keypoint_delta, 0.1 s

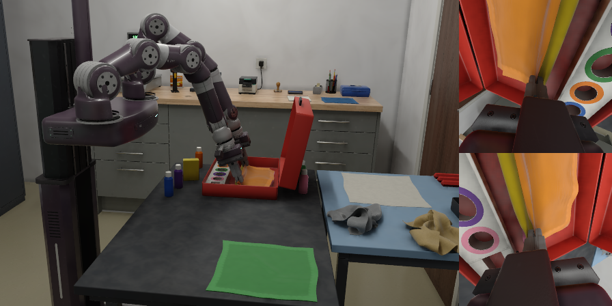R 45 541 1534, 38 93 -5, 92 -38 -12, 3. L 73 539 1730, 34 94 6, -94 33 13, 4. Base. Camera 586, 0 28 96, 100 -1 0

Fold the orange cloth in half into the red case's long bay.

R498504499502498499494502500 L496503500498501502506498501 B500500500
